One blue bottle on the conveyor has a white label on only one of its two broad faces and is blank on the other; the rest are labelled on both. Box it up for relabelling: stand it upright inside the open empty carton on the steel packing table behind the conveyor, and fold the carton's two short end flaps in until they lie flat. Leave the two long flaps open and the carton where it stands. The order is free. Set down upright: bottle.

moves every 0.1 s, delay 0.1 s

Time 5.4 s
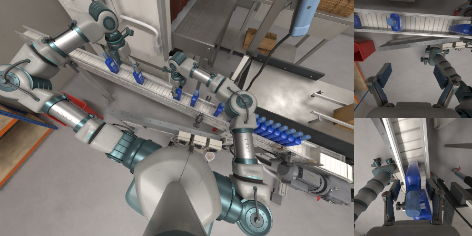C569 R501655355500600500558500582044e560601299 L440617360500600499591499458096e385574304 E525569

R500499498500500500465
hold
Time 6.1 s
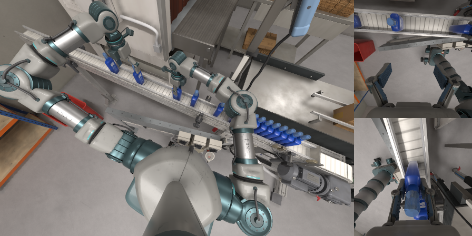C569 R500652355500600499558501582033e560599299 L440617360500600499591499458096e385574304 E525569

R502459498
R503452497501500500500e492476495
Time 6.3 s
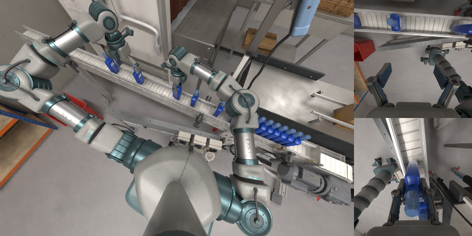C569 R501644355500600500558500582033e559595298 L440617360500600499591499458096e385574304 E525569

R505449496e491473494
R506446496
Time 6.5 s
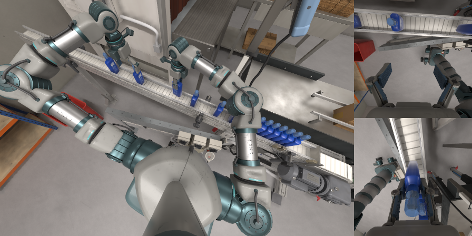C569 R501634354500600500558500582033e559589297 L440617360500600499591499458096e385574304 E525569

R507445495
R507445495
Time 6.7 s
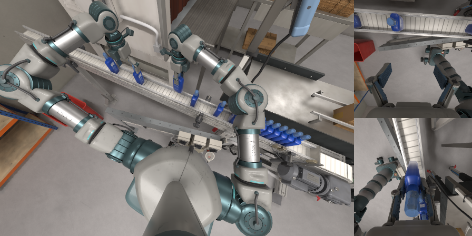C569 R503622354499600500558500582033e557584295 L440617360500600499591500458096e385574304 E525569

R507449495
R505460496
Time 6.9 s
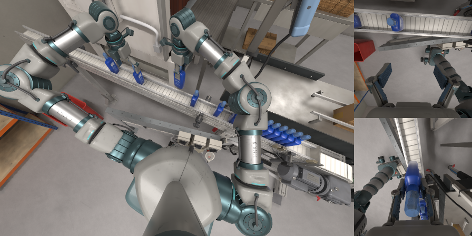C569 R504611353499600500558500582033e555579293 L440617360500600499591500458096e385574304 E525569

R503473496
R502486497
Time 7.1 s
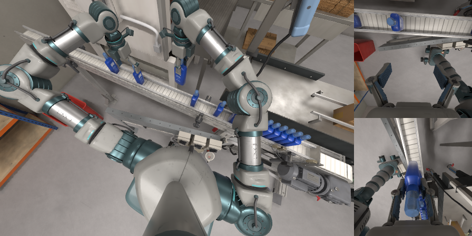C569 R505605353500600500558500582033e552577292 L440616360500600499591500458096e385574304 E525569

hold
hold
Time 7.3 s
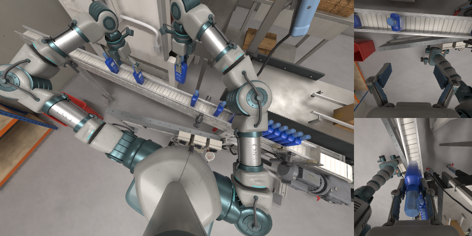C569 R505604353500600500558500582033e552576292 L440617360500600499591500458096e385574304 E525569

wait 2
R501498497 E498499
E484494
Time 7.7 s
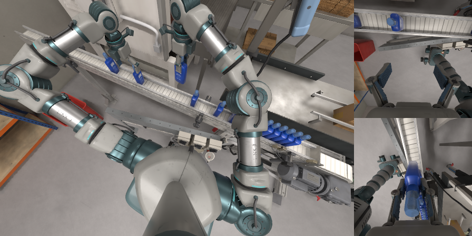C569 R505604353500600500558500582033e552576292 L440617360500600499591500458096e385574304 E525569

E457485
E424473
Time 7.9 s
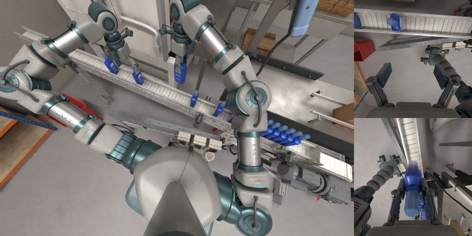C568 R501604353500600500555500583033e550576293 L436617358500600499592500461096e383574300 E523568

E392462
E368453
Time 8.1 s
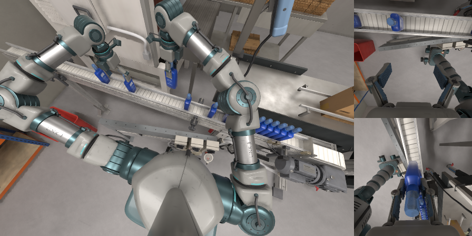C565 R481605350500600500540500591033e540577300 L417618345500600499597499477096e374575278 E514565

E356448
E356448
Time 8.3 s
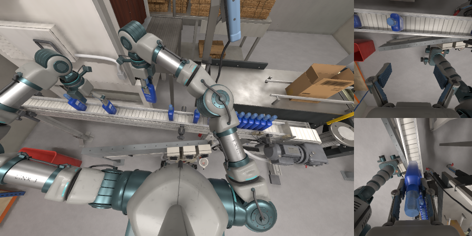C559 R449607339500600500513500599033e519579307 L389619315501600500600499506096e367577239 E497559

E369453
E394462
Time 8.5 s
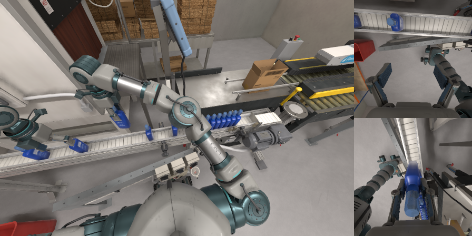C552 R419609316500600500481500598033e496581308 L369621275501600500593499536096e371579196 E479552

E428475
hold
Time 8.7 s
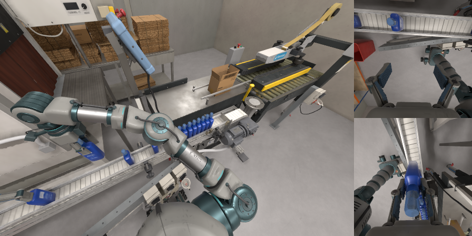C548 R402610294500600500460500591033e478583304 L363623243501600500583500556096e382581166 E466548

hold
hold
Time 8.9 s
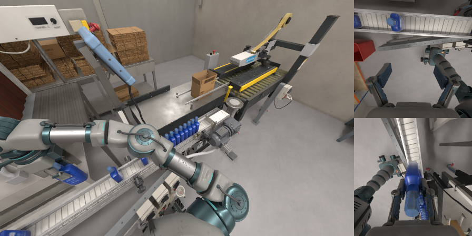C546 R397611286500600500452500588033e472583302 L362623231501600500578500563096e388581157 E461546

hold
hold
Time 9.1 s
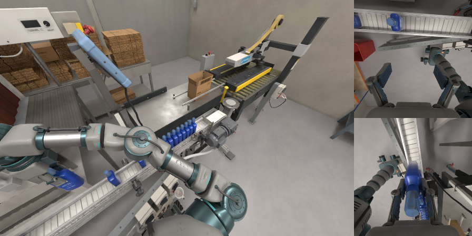C546 R396611285500600500451500587033e472583301 L362624230501600500577499564096e389581156 E461546

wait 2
B499497503
B495489511
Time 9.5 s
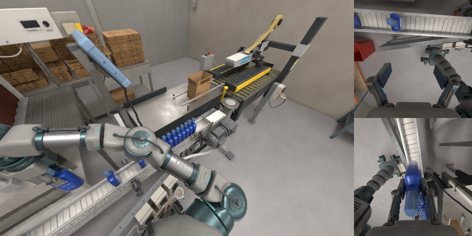C546 R396611285500600500451500587033e472583301 L362624230501600500577499564096e389581156 E461546

B490477522
B486465533
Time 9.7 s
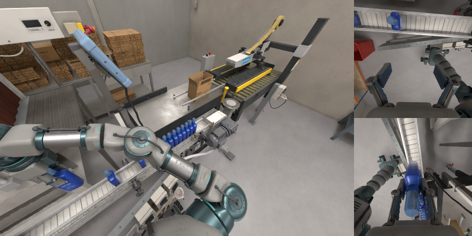C546 R397612285500600500451500587033e476583303 L363624230501600500577499564096e394581156 E461546

B482455544
B479447551
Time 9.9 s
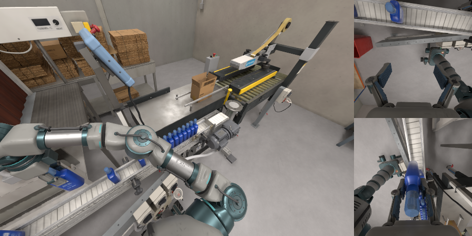C545 R399611286501600500451500587033e478583306 L365624232501600500577499564096e397580157 E461546

B477442556
R506499501 B477441559
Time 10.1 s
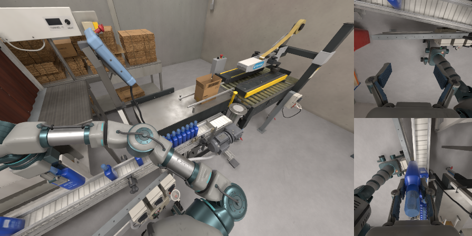C546 R399611287500600500451500587033e477583307 L365624232501600500577499564096e397580157 E461546

B477442558
R500501498 B478445555
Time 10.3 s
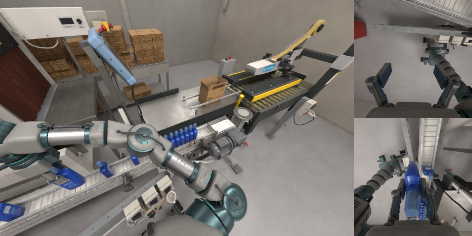C546 R398611286499600500451500587033e474583304 L363623231500600500577500564096e394580155 E461546

B480450550
B484459542
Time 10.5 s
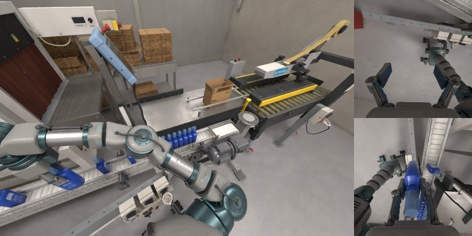C546 R397611285500600500451500587033e472583302 L362623230500600500577500564096e392581155 E461546

R498499498 B487469532
R496499498 B491480521
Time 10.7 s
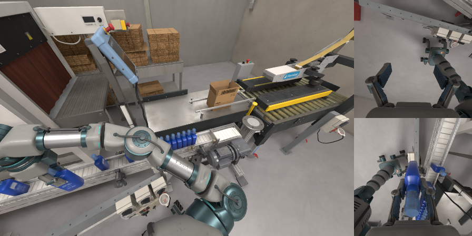C546 R396611285499600500451500587033e469583300 L361623230500600500577500564096e388582154 E461546

B496490509
B499494502
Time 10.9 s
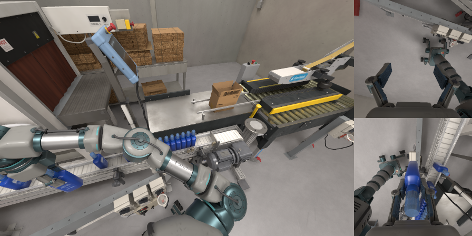C546 R395611284499600500451500587033e468584298 L360623229500600500577500564096e386582154 E461546

B499490501
B497482502
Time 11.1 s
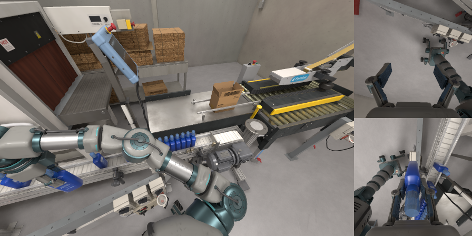C546 R395611284500600500451500587033e471584299 L361624229501600500577499564096e388582155 E461546

B495473503
B494465504
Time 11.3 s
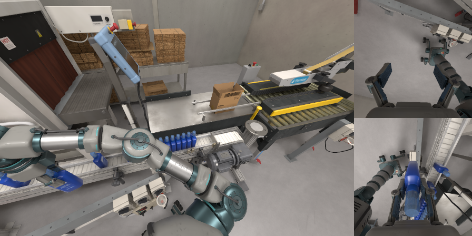C546 R397612285501600500451500587033e476583304 L363625231502600501577498564096e394581158 E461546

B493458505
B492453506
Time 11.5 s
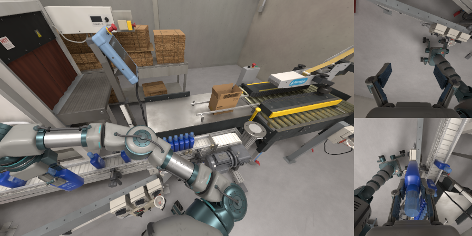C545 R398611287500600500451500587033e478583307 L364624232501600500577499564096e394580160 E461546

B491448507
B490443508
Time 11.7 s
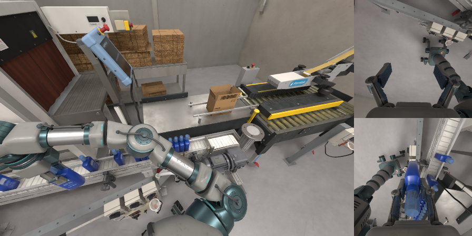C546 R398611287500600500451500587033e477583306 L364623231500600500577500564096e394580159 E461546

R503499497 B489439509
R503499498 B488436509
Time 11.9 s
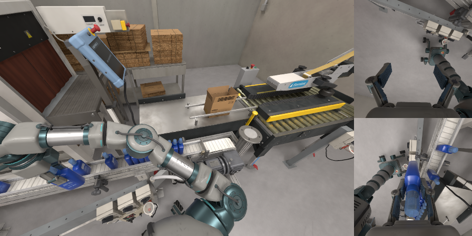C546 R398611286500600500451500587033e476583305 L363624231501600500577500564096e393580158 E461546

B488433509
B488430509
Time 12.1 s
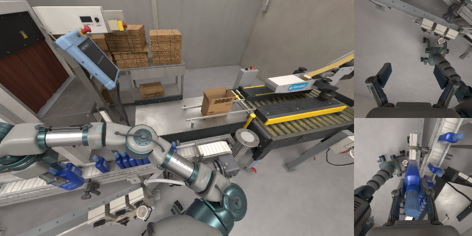C546 R397611286500600500451500587033e476583305 L363624231501600500577499564096e393581158 E461546

B487428510
B487428510
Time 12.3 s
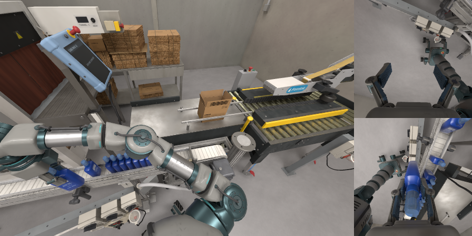C546 R397611286500600500451500587033e477583305 L363624231501600500577499564096e394581158 E461546

B488429509
B488430509
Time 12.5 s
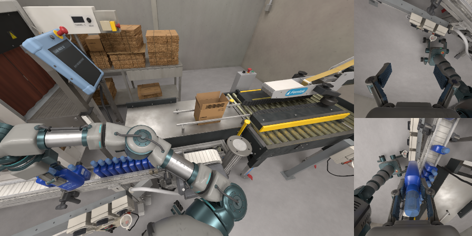C546 R397611286500600500451500587033e475583304 L363623231501600500577500564096e393581158 E461546

B488434509
B489437509
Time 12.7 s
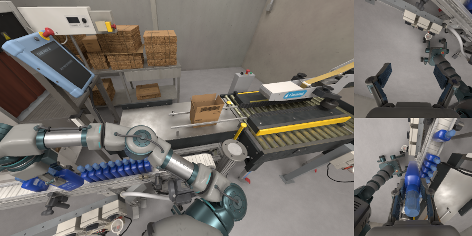C546 R396611285500600500451500587033e474583303 L362623230500600500577500564096e392581157 E461546

B490441508
B490445508
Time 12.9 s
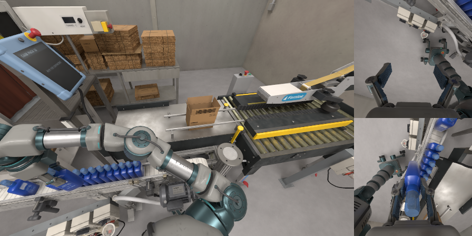C546 R396611285500600500451500587033e473583302 L362623230500600500577500564096e391581156 E461546

B491451507
B493457506
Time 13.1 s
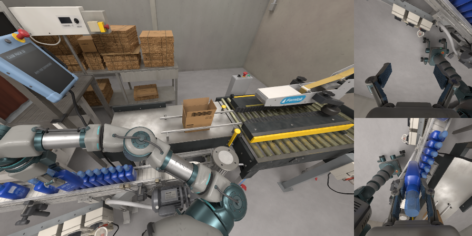C546 R396611284500600500451500587033e472583301 L361623230501600500577500564096e390582156 E461546

R500498499 B494463505
B494470504
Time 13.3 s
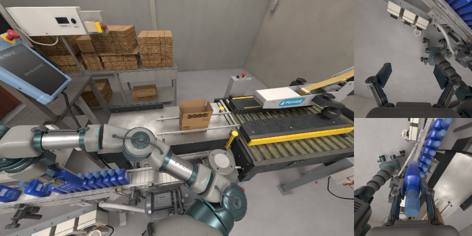C546 R395611284500600500451500587033e471583300 L361623229500600500577500564096e389582155 E461546

B496478503
B498486502
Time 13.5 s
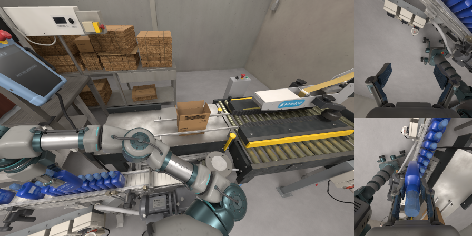C546 R395611284500600499451500587033e470583299 L361623229500600500577500564096e388582154 E461546

B499494501
hold
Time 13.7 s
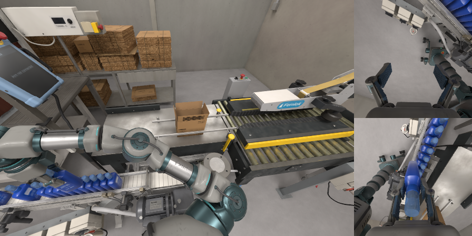C546 R395611284499600500451500587033e469583298 L361623229500600500577500564096e386582154 E461546

hold
hold
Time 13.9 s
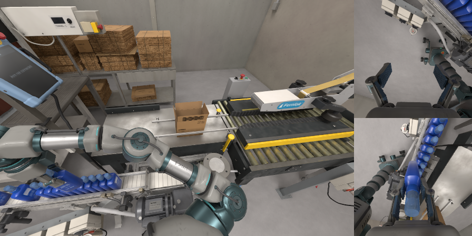C546 R395611284500600500451500587033e469583299 L361623229500600500577500564096e387582154 E461546

hold
hold
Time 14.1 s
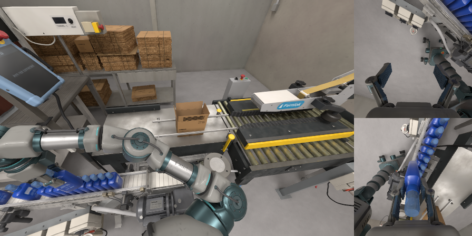C546 R396611284500600500451500587033e471583300 L361624230501600500577499564096e389582155 E461546

L505497502
hold
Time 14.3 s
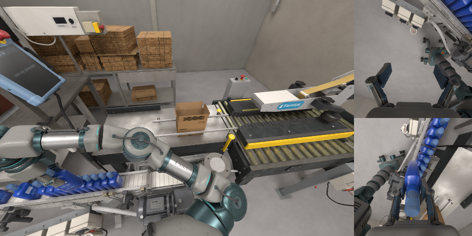C546 R396611285500600500451500587033e472583301 L362624230501600500577499564096e389581156 E461546

hold
hold
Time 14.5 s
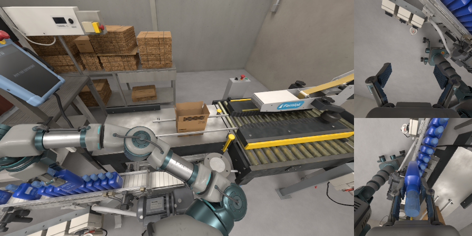C546 R396611285500600500451500587033e472583301 L362624230501600500577500564096e389581156 E461546

R509498506e504498506
R517499514500501500500e512494519
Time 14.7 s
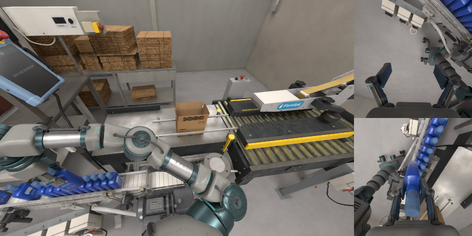C546 R396611285500600500451500587033e472583303 L362624230501600500577500564096e389581156 E461546

R529499526500503500500e522494535
R537499535500503500500e528497542
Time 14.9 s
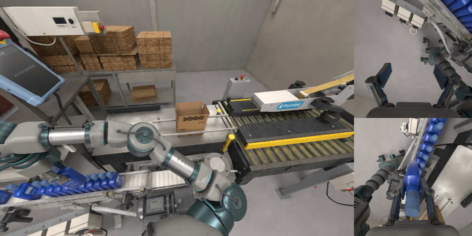C546 R401611289500600500452500588033e478581311 L362624230501600500577499564096e389581156 E461546

R542498539499503500500e532500543
R542498540499503499500e535498537
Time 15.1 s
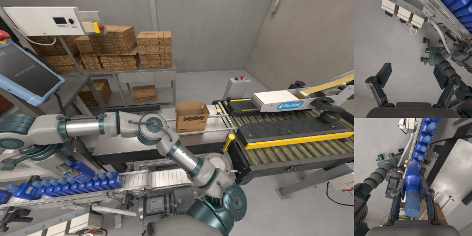C546 R408612297499600500454499589033e486581322 L362624230501600500577499564096e389581156 E461546

R541498539500504499500e537493530
R541498538500504499500e537495527
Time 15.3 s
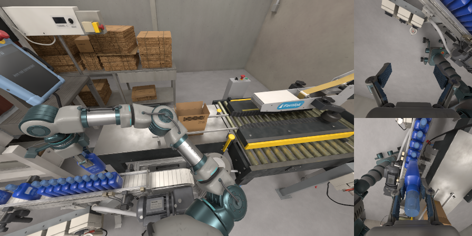C546 R417612305499600500456500590033e495579329 L362624230501600500577499564096e389581155 E461546

R541499538500503499500e536502527
R540499539500503499500e535505525
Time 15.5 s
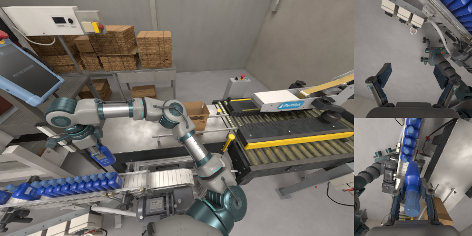C546 R425611313499600500459500591033e503579335 L362623230501600500577499564096e388581155 E461546

R540499539500503499500e536505522
R540499539500503499500e539501517
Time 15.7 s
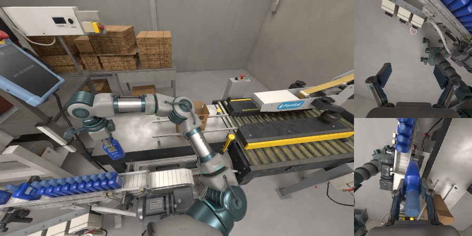C546 R433612322499600500461500592033e512580340 L362624230501600500577499564096e388582155 E461546

R540498539500504500500e540497513
R541498539500504500500e538499511
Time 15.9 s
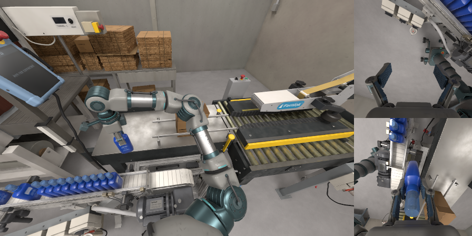C546 R441612330500600500463500593033e521580343 L362624230501600500577499564096e388582155 E461546

R541498538500503500500
R540499538500503499500
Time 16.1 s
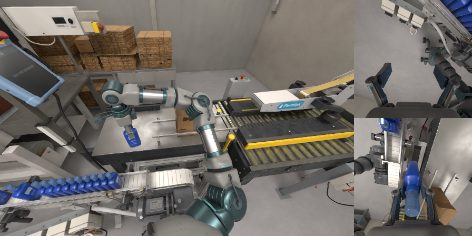C546 R450612339499600499466500594033e530581346 L361624230501600500577499564096e388582155 E461546

R540499539500503499500
R539499539501503499500e531504504
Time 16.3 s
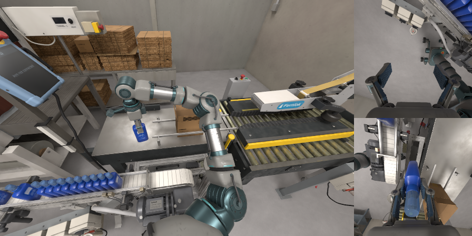C546 R458612347500600499468501595033e537583348 L361624229501600500577499564096e388582155 E461546

R540499538501503500500e532498500
R540498538500504500500e530502500
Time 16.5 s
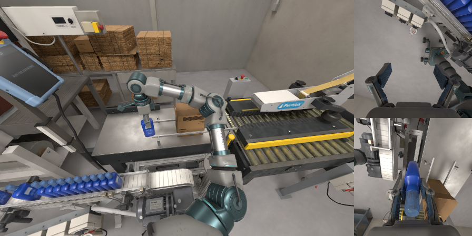C546 R466613355500600500470500595033e544583348 L361624229501600500577499564096e388582154 E461546

R540499538500504500500e526507501
R540499539501503500500e522509502
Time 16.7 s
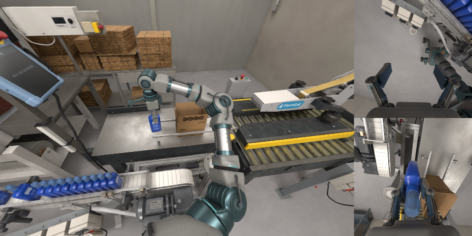C546 R474613364500600499473501596033e551585348 L361624229501600500577499564096e388582155 E461546

R540499539501503500500e520508501
R540499539500504499500e518503498
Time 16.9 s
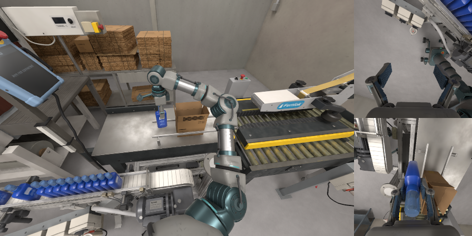C546 R482613372499600500475500597033e556586348 L361624229501600500577499564096e388582154 E461546

R540499539500503499500e515500497
R539498539501503500500e512501498
